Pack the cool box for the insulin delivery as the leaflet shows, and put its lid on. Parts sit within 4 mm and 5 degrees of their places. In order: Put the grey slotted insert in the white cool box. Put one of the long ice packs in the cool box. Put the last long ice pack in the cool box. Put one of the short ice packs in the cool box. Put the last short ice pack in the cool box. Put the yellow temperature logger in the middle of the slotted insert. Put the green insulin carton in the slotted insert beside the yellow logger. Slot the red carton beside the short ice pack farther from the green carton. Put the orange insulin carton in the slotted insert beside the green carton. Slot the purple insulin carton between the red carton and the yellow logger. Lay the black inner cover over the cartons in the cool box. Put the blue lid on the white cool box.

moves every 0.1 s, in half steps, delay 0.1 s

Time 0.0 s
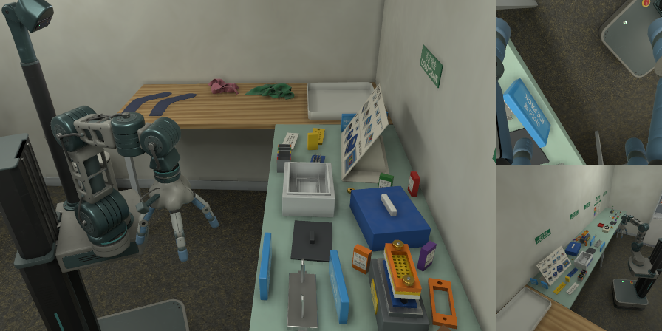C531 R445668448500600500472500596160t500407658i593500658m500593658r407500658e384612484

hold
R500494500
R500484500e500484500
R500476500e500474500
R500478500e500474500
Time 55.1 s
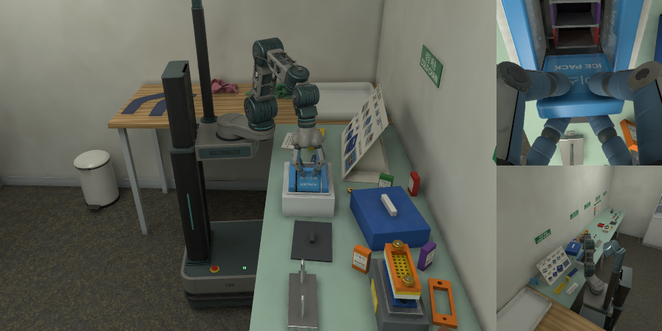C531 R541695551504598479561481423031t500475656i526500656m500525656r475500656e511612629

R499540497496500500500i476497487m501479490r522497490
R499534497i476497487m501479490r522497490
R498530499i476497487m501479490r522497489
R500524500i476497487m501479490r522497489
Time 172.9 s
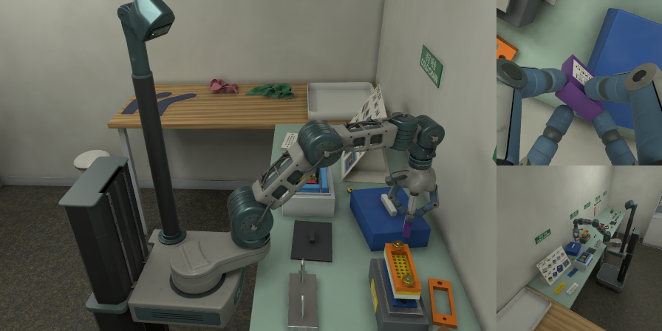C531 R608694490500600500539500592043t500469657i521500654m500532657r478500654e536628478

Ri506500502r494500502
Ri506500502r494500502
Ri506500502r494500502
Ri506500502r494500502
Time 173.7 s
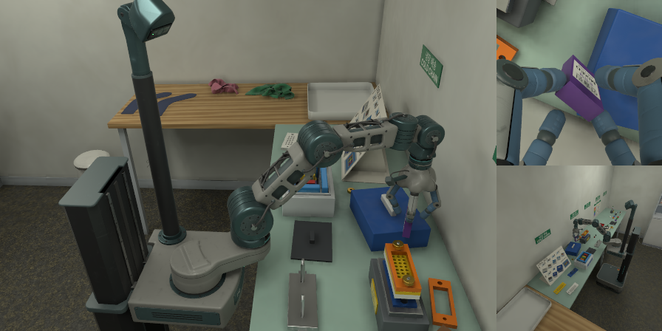C531 R608694490500600500539500592043t500469658i535500658m500532657r464500659e537628478

Ri506500501r494500501
Ri506500501r494500501
hold
hold
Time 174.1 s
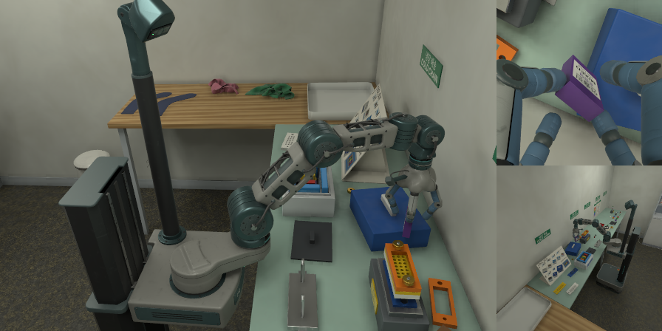C531 R608694490500600500539500592043t500469658i542500660m500532657r458500660e537628478

R484492519500510500500i514500501r486500501
R465484539500520500500
R449480557500526500500i514500501r486500501
R443482566500530500500i514500500r486500500
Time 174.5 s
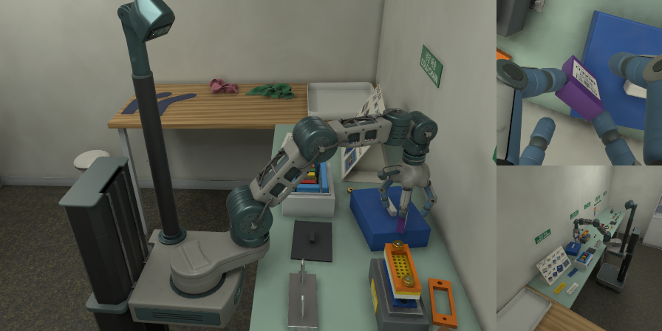C531 R603692496501600500547500588043t500469658i553500661m500532657r446500661e533626480

R441484569499532502500i514500499r486500499
R440484573499534502500i514500499r486500499
R440486573500534500500
R440486571500534500500
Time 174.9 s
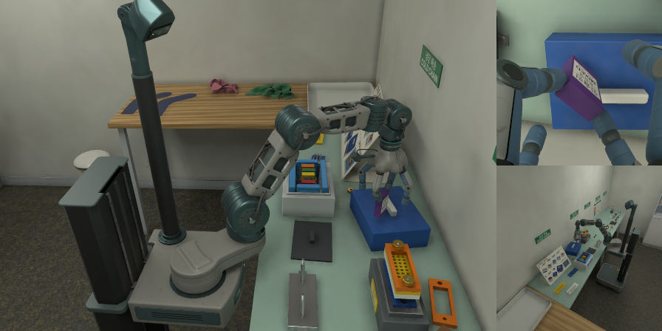C531 R591689511500600500567500574043t500469658i569500660m500532657r430500661e523620488

R439486570499534502500
R439488570499534502500
R438488567500536500500
R439486566500536500500
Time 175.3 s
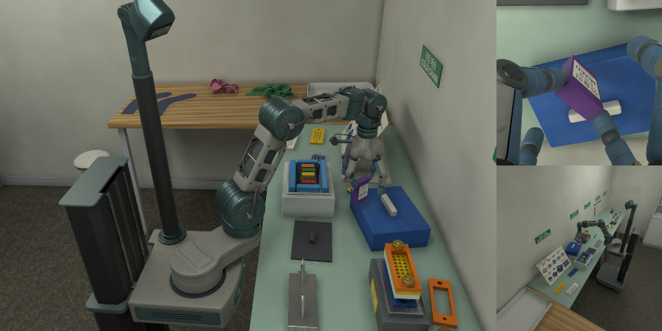C531 R578687526500600499584500555043t500469658i572500660m500532657r427500660e513617495

R439486566502536501500
R439486566502536501500
R439488566500536500500
R439490568500534500500e463502540
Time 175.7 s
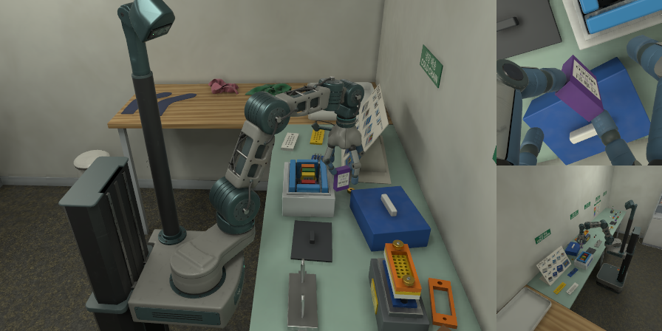C531 R565684540500600500595500531043t500469658i572500660m500532657r427500660e504615501

R440494573499534502500e466504541
R440496573499532502500
R444500568500532500500
R447504563500530500500
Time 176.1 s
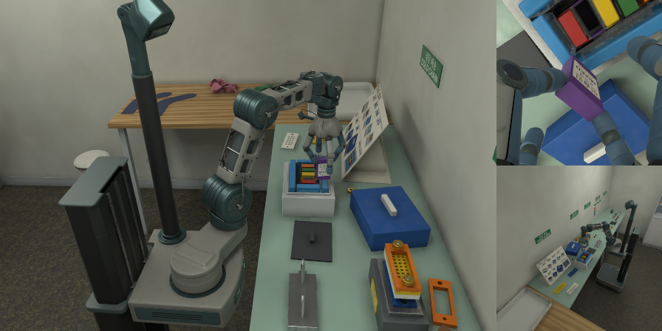C531 R552683555500600499600500506043t500469658i572500660m500532657r427500660e497616509

R455506556500526500500
R464508542500520500500
R480504522
hold
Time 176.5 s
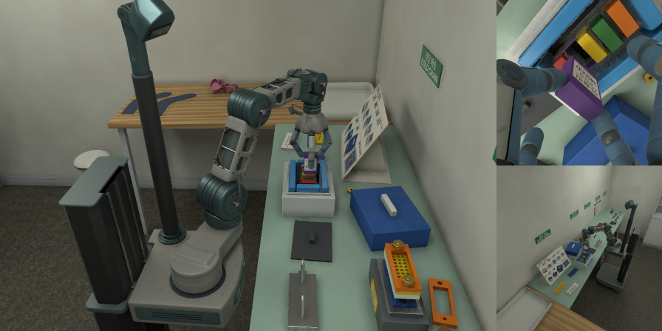C531 R543684565500600499599500489043t500469658i572500660m500532657r427500660e493617515

R500500500
hold
hold
R501498498500502500500i508500499r491500498
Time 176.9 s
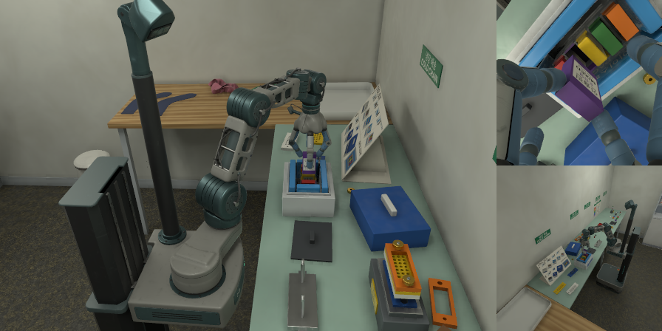C531 R543684566500600499599500489043t500469658i572500660m500532657r427500660e492617515

Ri514500497r486500497
R500500500i514500497r486500497
R500500500i513500496r487500496
Ri513500495r487500495
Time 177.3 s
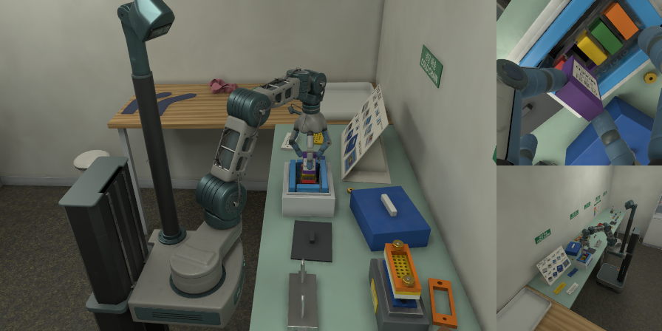C531 R543684566500600499599500488043t500469658i585500658m500532657r414500658e492617515

Ri513500495r487500495
Ri513500494r487500494
Ri513500494r487500494
Ri513500493r488500493
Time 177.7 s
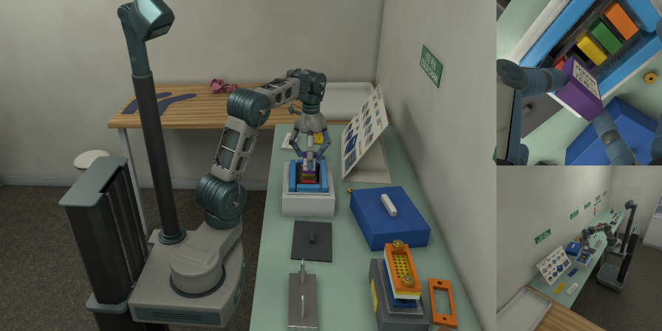C531 R543684566500600499599500488043t500469658i600500651m500532657r399500652e492617515

hold
hold
Ri503500499r495500497
Ri506500497r494500496
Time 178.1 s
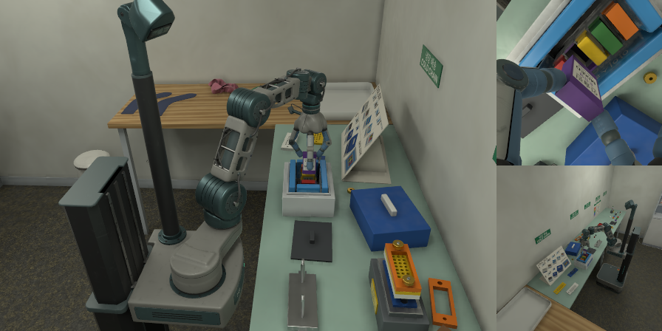C531 R543684566500600499599500488043t500469658i611500646m500532657r389500646e492617515

Rr494500496
Ri506500496r495500497
Ri506500496r496500498
Ri506500496r496500497
